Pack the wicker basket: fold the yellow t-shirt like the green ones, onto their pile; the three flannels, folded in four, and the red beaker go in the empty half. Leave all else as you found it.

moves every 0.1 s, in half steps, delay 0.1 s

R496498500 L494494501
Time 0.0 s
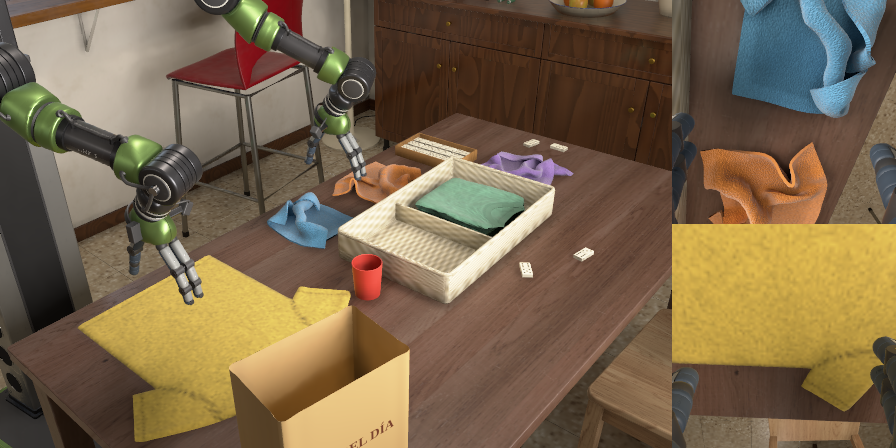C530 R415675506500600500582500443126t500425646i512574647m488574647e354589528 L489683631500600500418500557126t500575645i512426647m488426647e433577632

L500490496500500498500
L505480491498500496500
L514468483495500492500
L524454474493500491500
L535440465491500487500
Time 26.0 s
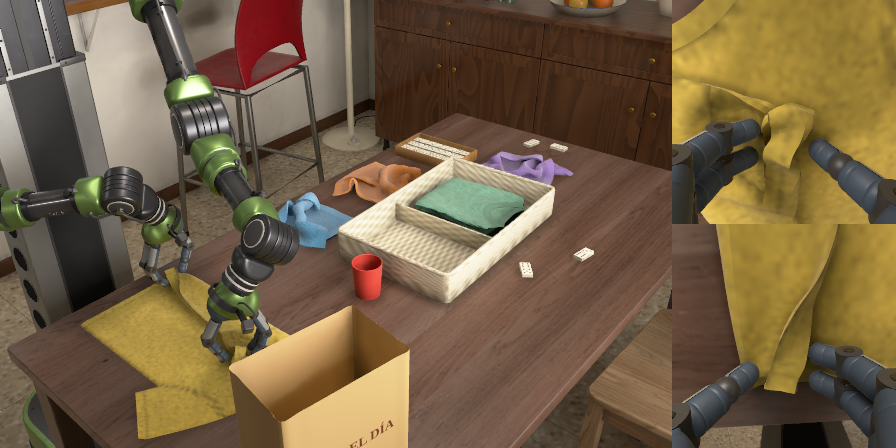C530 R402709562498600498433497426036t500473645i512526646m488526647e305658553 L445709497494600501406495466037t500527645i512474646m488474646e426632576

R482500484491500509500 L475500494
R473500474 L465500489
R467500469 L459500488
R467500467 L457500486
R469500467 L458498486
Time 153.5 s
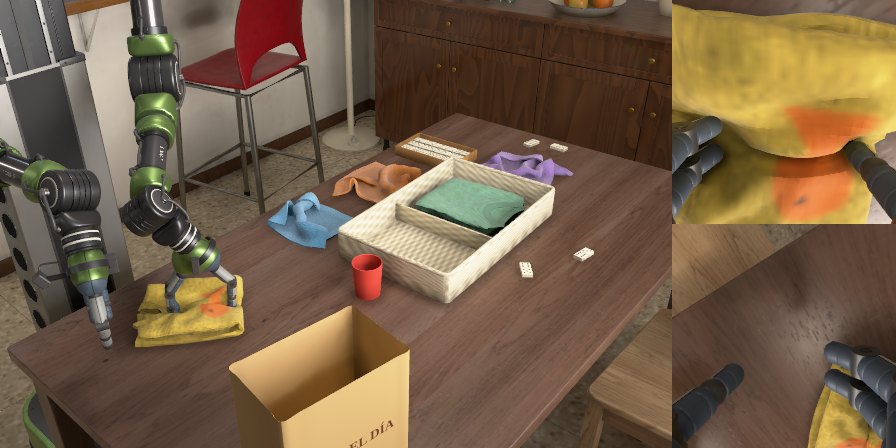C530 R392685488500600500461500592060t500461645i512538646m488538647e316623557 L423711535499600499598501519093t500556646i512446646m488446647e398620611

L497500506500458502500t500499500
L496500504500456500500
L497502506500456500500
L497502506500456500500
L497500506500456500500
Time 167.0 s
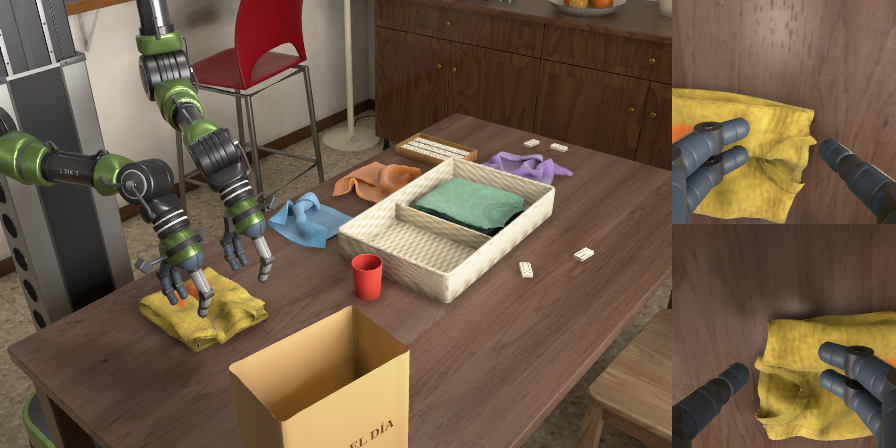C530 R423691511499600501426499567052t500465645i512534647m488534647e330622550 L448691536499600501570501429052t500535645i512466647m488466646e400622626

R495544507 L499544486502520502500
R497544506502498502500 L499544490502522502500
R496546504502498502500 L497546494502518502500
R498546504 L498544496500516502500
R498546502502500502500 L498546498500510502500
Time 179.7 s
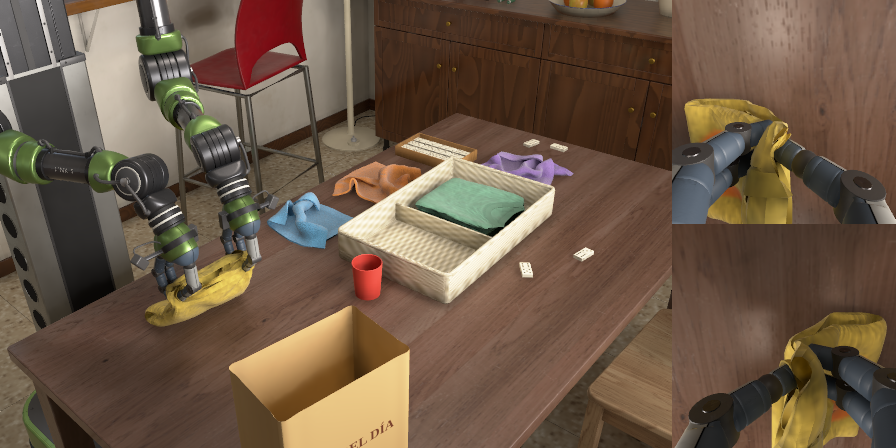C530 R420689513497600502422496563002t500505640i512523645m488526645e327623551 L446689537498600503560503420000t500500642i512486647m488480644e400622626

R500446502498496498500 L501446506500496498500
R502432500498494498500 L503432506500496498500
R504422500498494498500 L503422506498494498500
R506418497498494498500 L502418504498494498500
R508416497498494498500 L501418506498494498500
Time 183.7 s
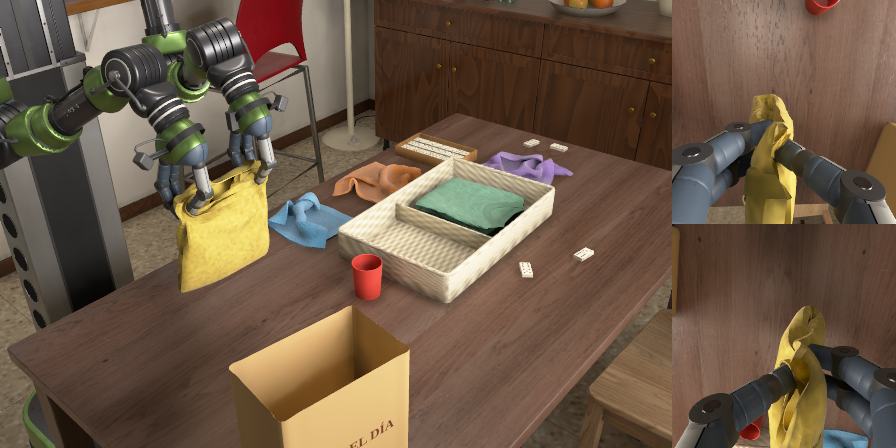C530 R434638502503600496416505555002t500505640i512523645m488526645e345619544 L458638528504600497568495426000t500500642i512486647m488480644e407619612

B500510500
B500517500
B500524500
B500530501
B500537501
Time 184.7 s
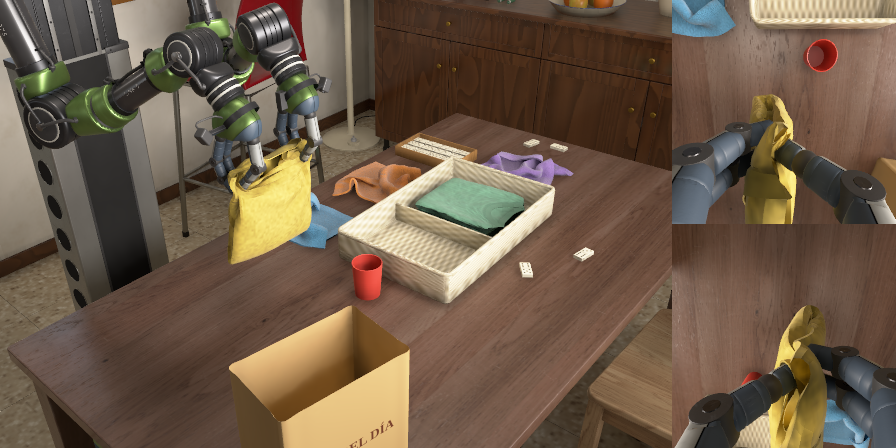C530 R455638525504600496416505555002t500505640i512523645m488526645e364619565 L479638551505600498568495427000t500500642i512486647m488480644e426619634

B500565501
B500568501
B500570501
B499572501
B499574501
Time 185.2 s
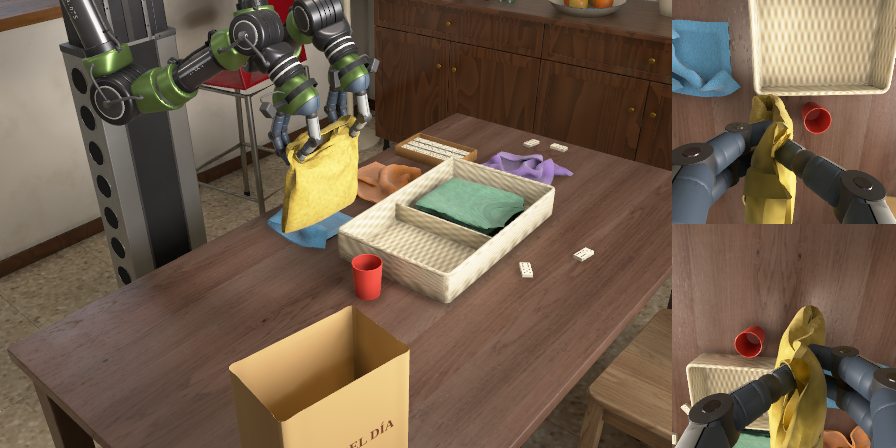C530 R479638551503600496416505554002t500505640i512523645m488526645e387619590 L503638578504600497568495427000t500500642i512486647m488480644e449619659

B500574500
B500574500
B500573501
B500571501
B500569501
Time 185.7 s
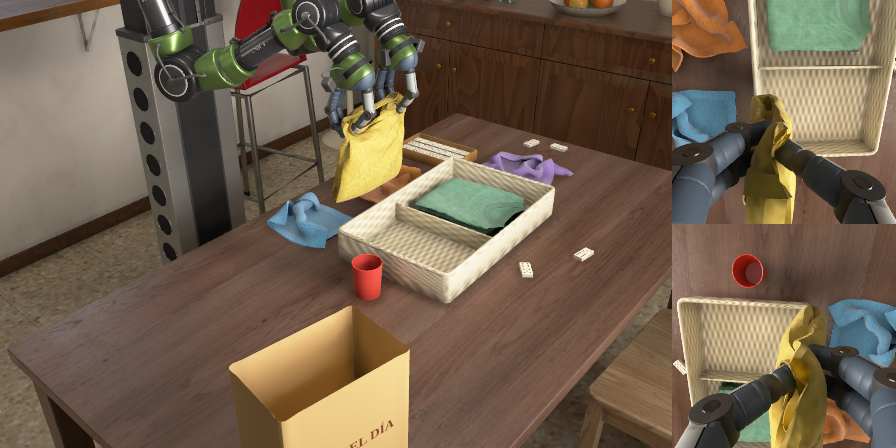C530 R505638580503600496416505554002t500505640i512523645m488526645e412619618 L528638607504600497568495427000t500500642i512486647m488480644e474619687

B500566501
B500563501
B500559500
B500555500
B500549501
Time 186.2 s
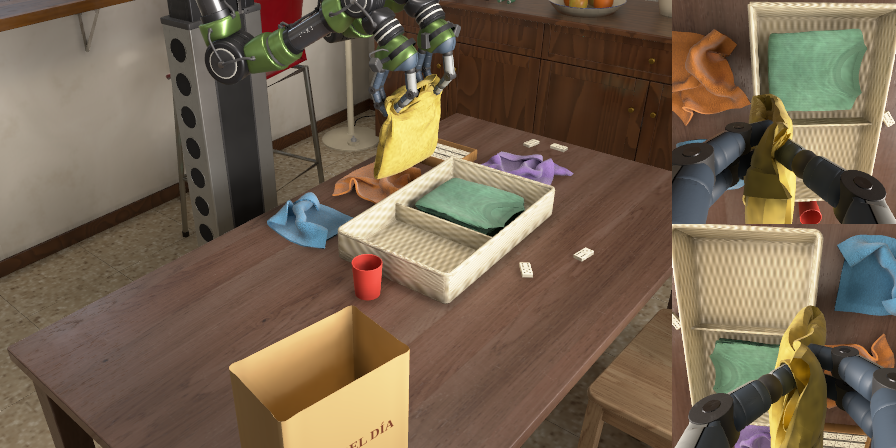C530 R527638605503600496416505554002t500505640i512523645m488526645e435619643 L550638631504600497568495427000t500500642i512486647m488480644e497619713

B500544501
B500538501
L496498498500500498500 B500532500
B500526500
B500519500
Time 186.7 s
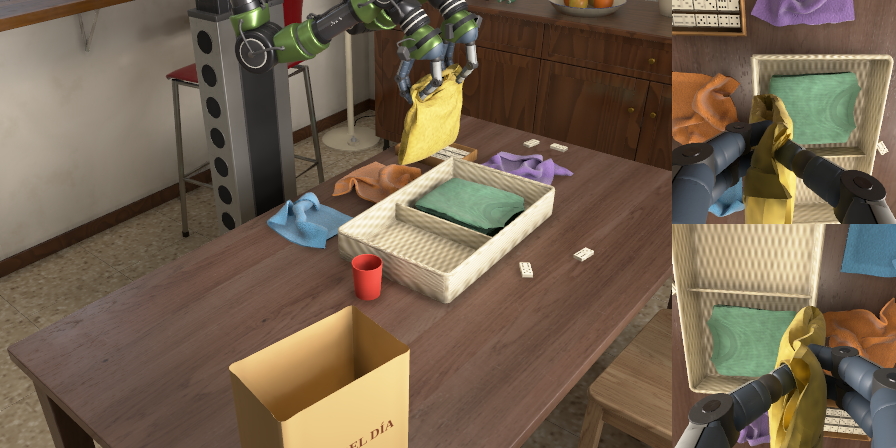C530 R541638620503600496416505554002t500505640i512523645m488526645e449619659 L564638647505600497568495427000t500500642i512486647m488480644e511619729

B500512500
B500505500
hold
hold
L496498500
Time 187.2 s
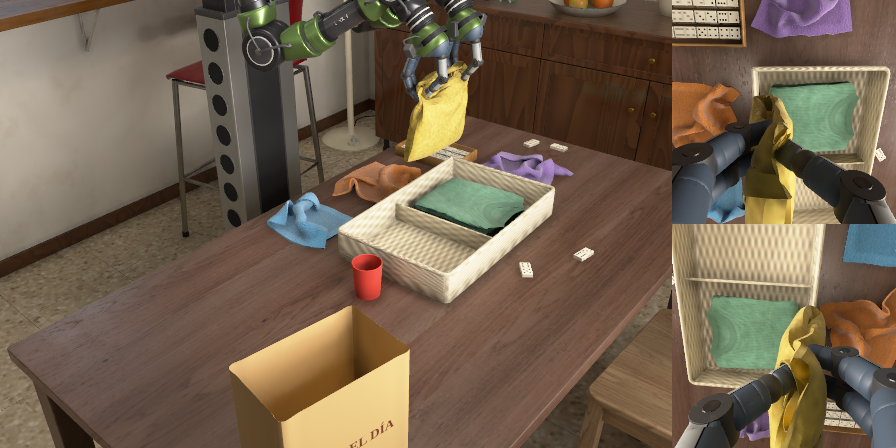C530 R543638623503600496416505554002t500505640i512523645m488526645e453619664 L567638650505600497568495427000t500500642i512486647m488480644e515619733

hold
hold
hold
hold
hold
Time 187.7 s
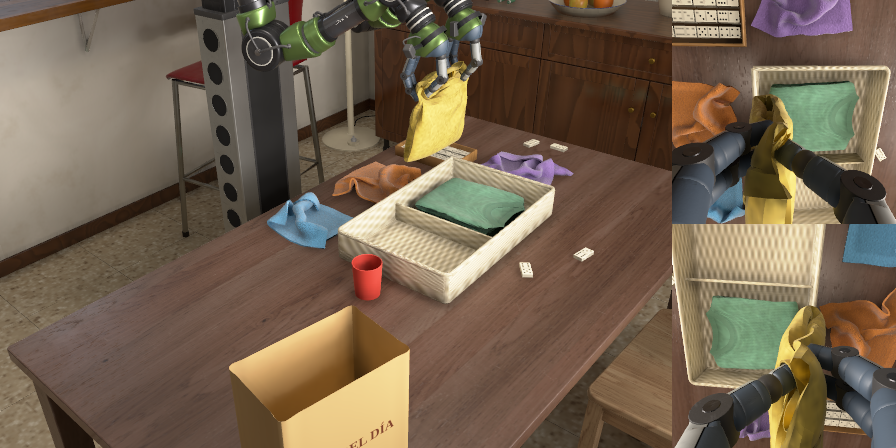C530 R543638623503600496416505554002t500505640i512523645m488526645e453619664 L567638650505600497568494427000t500500642i512486647m488480644e515619733

hold
hold
hold
R500500500 L500500500
R504502498 L502502498
R507504493498500498500 L505504493498500498500
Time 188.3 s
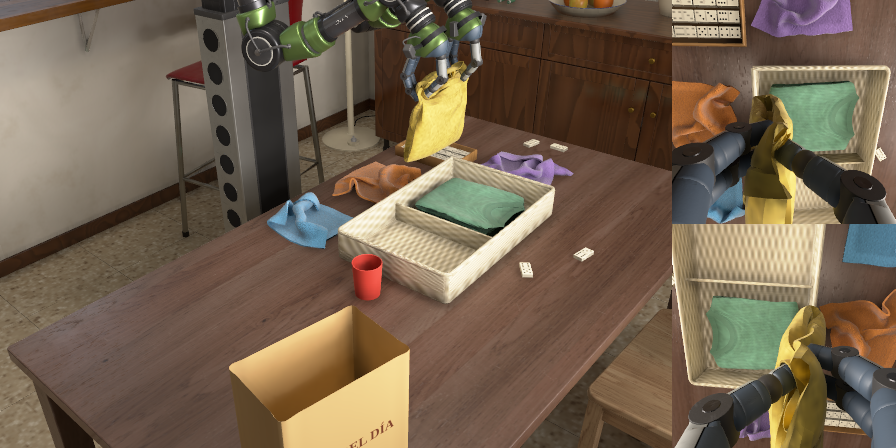C530 R543638623503600496416505554002t500505640i512523645m488526645e453619664 L567638650505600497568495427000t500500642i512486647m488480644e515619733

R509506489498500496500 L509506491498500496500
R513510485496500496500 L511510489
R514510483495500494500 L513512487498500496500
R515510485 L513512487496500496500
R513510487498500496500 L511510489496500496500
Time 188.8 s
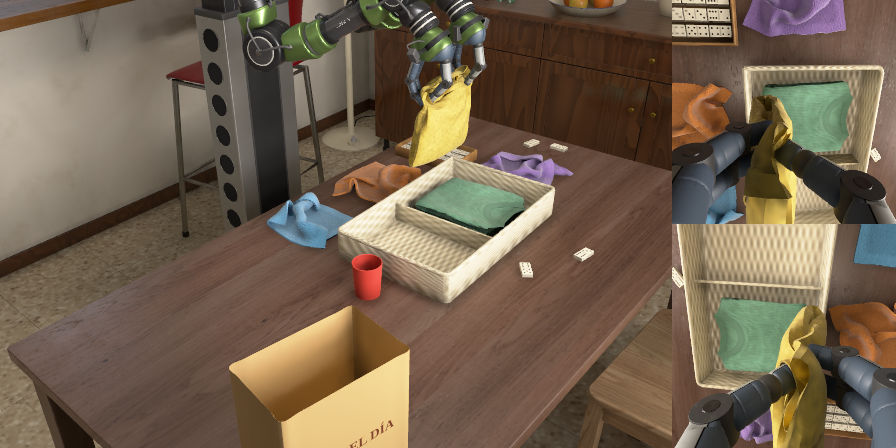C530 R546640620506600494416508554002t500505641i512523645m488526645e454619663 L569640647507600496568492427000t500500642i512486647m488480644e515619733

R509508489498500496500 L509508491496500496500
R507504491 L505504493
R504502496 L504502498
hold
hold
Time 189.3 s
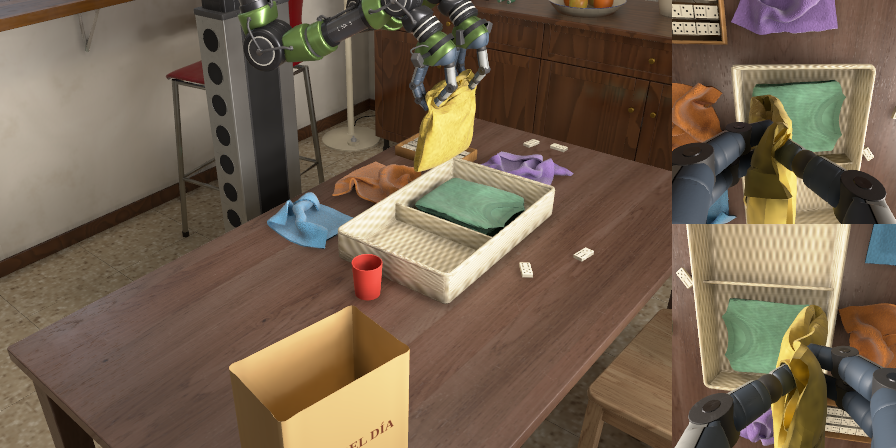C530 R548642618507599493416510554002t500505641i512523645m488525645e454619663 L571642645509599494568490428000t500500642i512486647m488480644e515619732

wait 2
R498504500 L498504500
R498516500e500516500 L498516500e502516498
R498534500e500534500 L498534502e502534498
R498552502e500550500 L498550502e500550500
R498562502e498556500 L498560502e500556500
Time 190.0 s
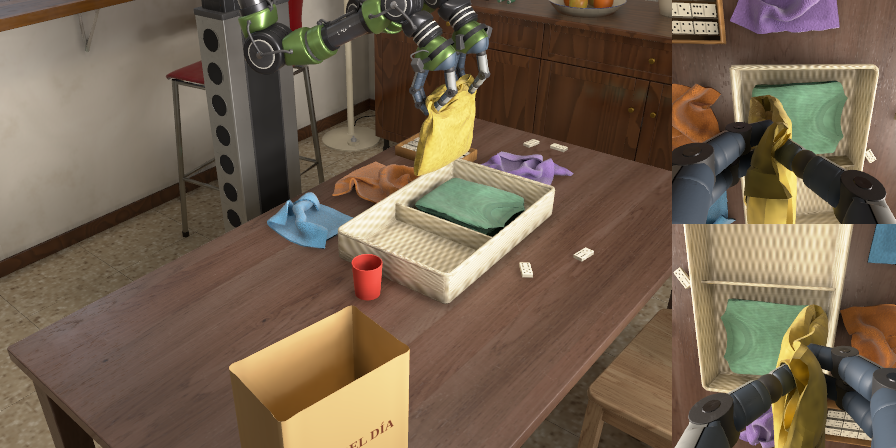C530 R548645618508599492416510554002t500505641i512523645m488525645e454621663 L571645645509599494568490427000t500500642i512486647m488480644e515621733

R498562502e498556500 L498562500e500556500
R498558502e500556500 L498560502e500556500
R498554500e502556500 L498554502e500556498
R498554500e502556500 L498552502e502556498
R498552500e502556500 L500550502e502556498
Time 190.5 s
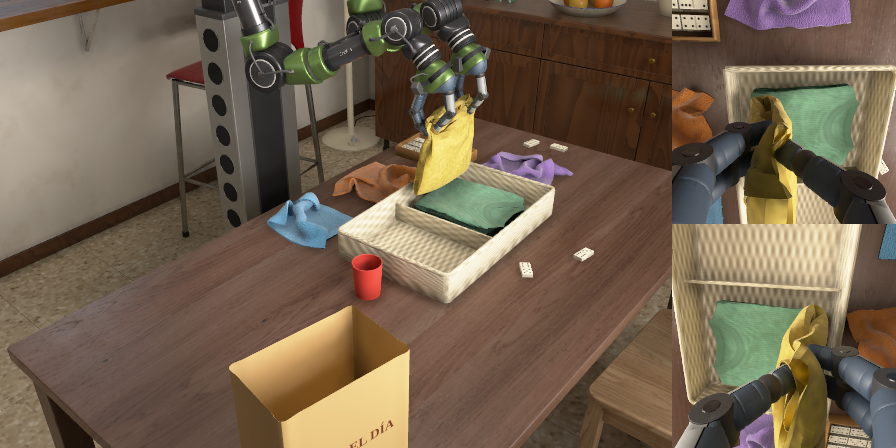C530 R548658618507599492416510554002t500505641i512523645m488525645e454632663 L571658645509599494568490427000t500500642i512486647m488480644e515632733

R498542502e504554498 L500542500e503554494
R498526502e506540497 L500526500e503538494
hold
L498502502
hold
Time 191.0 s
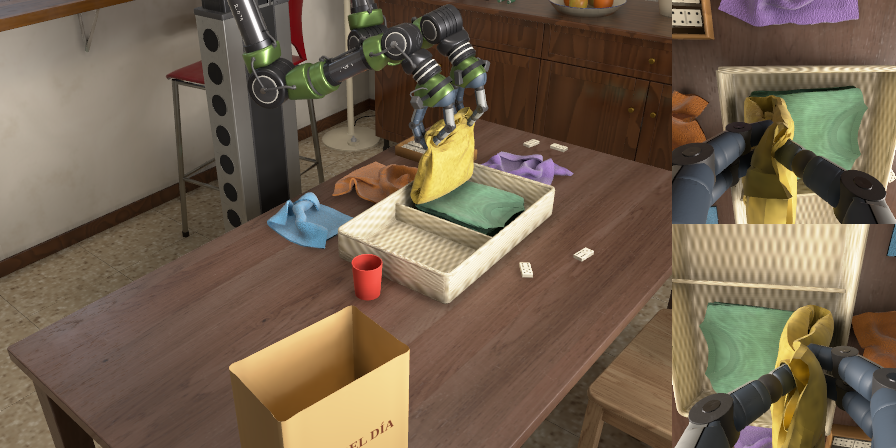C530 R548664618507599493416510554002t500505641i512523645m488525645e454642663 L571664645509599494568490428000t500500642i512486647m488480644e515642732

hold
L498500502
R498500500
hold
R500502498 L500502500t500476484
R502504496498502498500 L502504498500500498500
R507510491 L507510493498500496500
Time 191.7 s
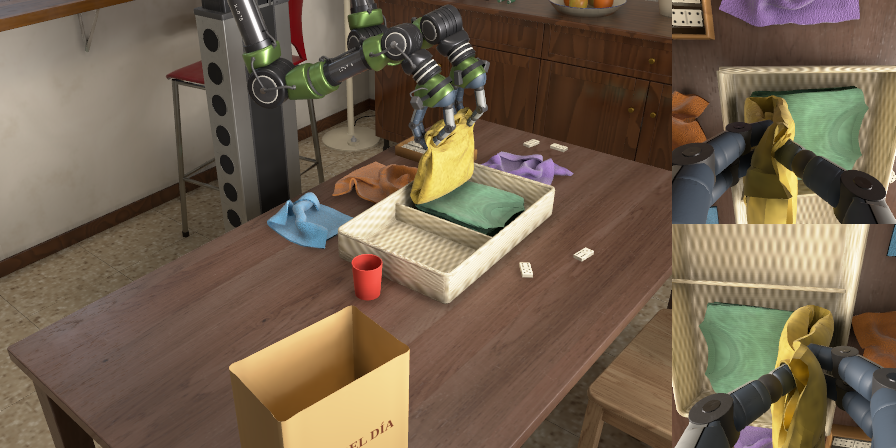C530 R548665618507599493416510554002t500505641i512523645m488525645e454642663 L571665645509599494568490427000t500500642i512486647m488480644e515642732

R513516487498502496500 L513516489
R518520482498500496500 L519520484498500496500
R524522478496500496500 L524522480498500496500
R528522475496500496500 L528522475496500496500
R530522473496500496500 L530524475496500496500
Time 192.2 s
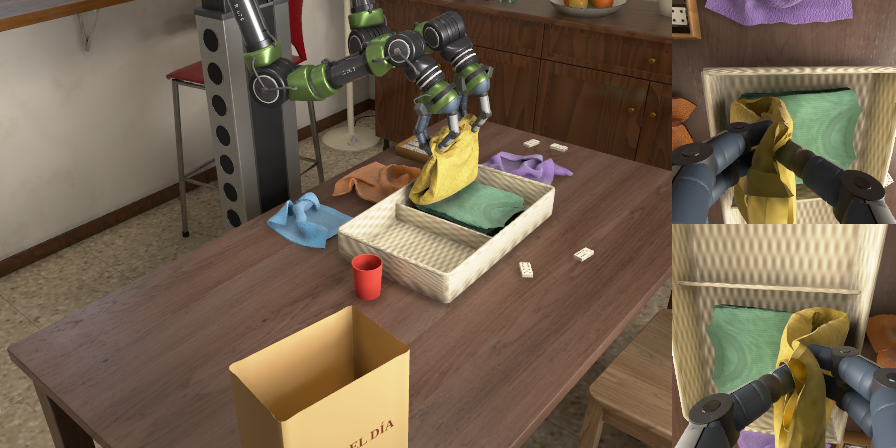C530 R551668615509599491417513554002t500505641i512523645m488525645e456641662 L574668643511599493568487428000t500500642i512486647m488480644e516642731

R530524475495500494500 L532524475496500496500
R528526475 L530524475497500494500
R528528475497500494500 L528526477497500494500
R526528475497500494500t500520486 L526528477495500494500
R526530477495500494500 L526532477
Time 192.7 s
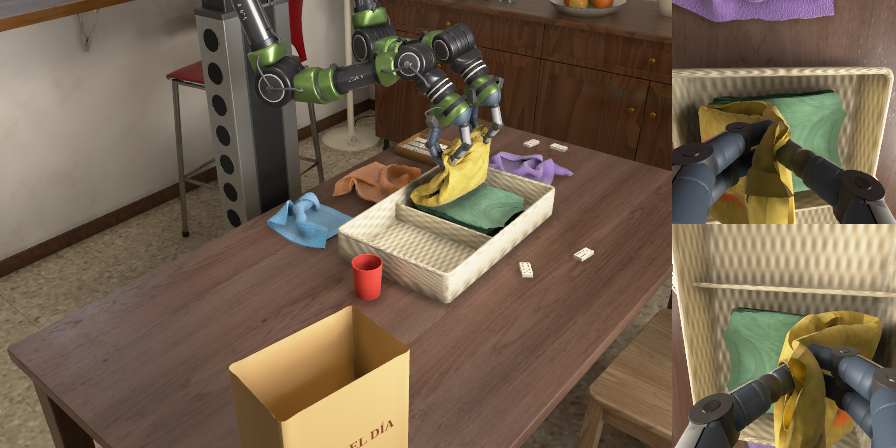C530 R557673609512599489417516554002t500505641i512523645m488525645e459640660 L580673637513599491567484428000t500500643i512486647m488480644e519640728

R524532478m500480494 L526534479496500496500
R524534480496500496500 L524534480496500496500
R522534480496500496500i500478492 L524534482495500494500
R520536482495500494500 L522536482495500494500
R518536482495500494500 L521538484495500494500
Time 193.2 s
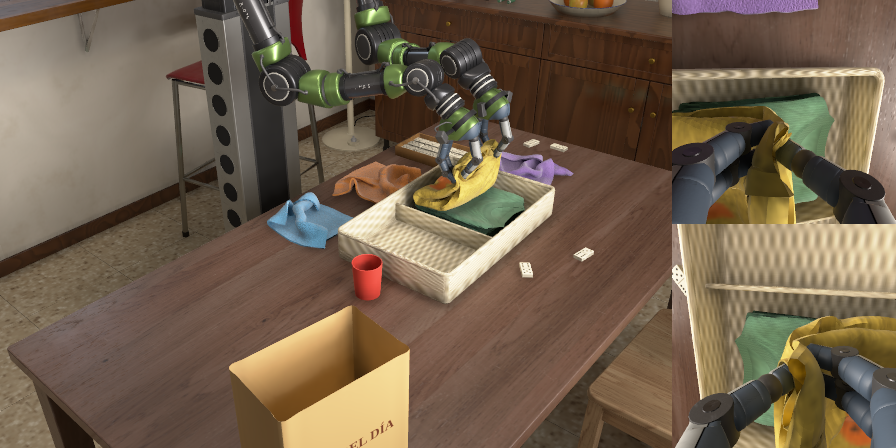C530 R563680604514598486418519554002t500505641i512523645m488525645e462639658 L586680632516598488567481428000t500500643i512486647m488480644e521639725

R518538482495500494500 L517538484
R517540484495500494500 L517538484495500494500
R515540487 L515538487
R513536489495500494500 L513536489495500494500
R509530491 L509530491
